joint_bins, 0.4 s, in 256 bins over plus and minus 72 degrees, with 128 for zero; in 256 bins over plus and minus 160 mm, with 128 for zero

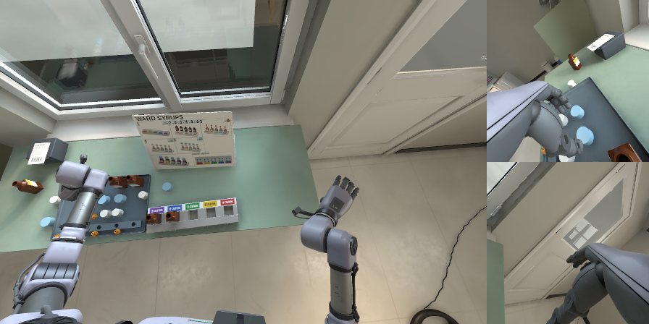R joints -26 7 135 139 58 -140, 390 -304 244, 37 -38 -85, 75 -42 51, 96, tips 15 -12 123, 26 105 124, 5 106 125, -16 106 122, -40 102 103. L joints -3 43 75 7 -83 104, 324 684 142, 0 0 -100, 30 -95 0, 58, tips 15 -11 125, 24 -83 125, 5 -83 125, -11 -40 66, -27 -38 59. Torso joints 609. Base. Camera 216 6 916, 36 4 -93, 10 -99 0

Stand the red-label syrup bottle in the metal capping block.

128 127 128 128 127 127 255 128 128 128 128 128 128 128 128 128 128 128 128 128 128 128 129 128 127 128 128 128 153 128 128 128 128 128 128 128 128 128 128 128 128 128 128 128 128 93 100 116
